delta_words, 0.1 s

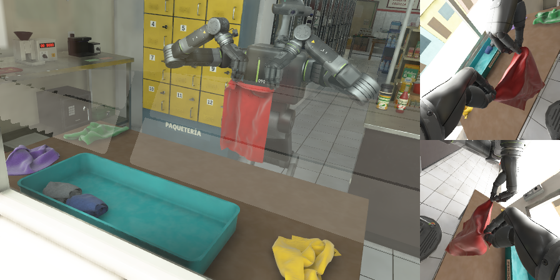R 139 280 1380, 2 100 -2, 79 -3 -61, 0, tips 14 39 125, 22 50 125, 2 49 125, -13 47 121, -28 48 109. L 265 284 1314, -2 100 -1, 84 2 53, 0, tips 15 -41 124, 21 -47 124, 4 -49 125, -12 -47 122, -28 -50 110. Base. Camera 1463, 3 38 92, 100 -9 0

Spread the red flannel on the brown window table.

R right 3 down 3 away 6t506538480i496478489m504489494r500500500l500500500 L right 2 down 2 away 6 tipaway 1 tipright 1 open 1t506466481i497519490m501511495r500499500l500500500 B500500500
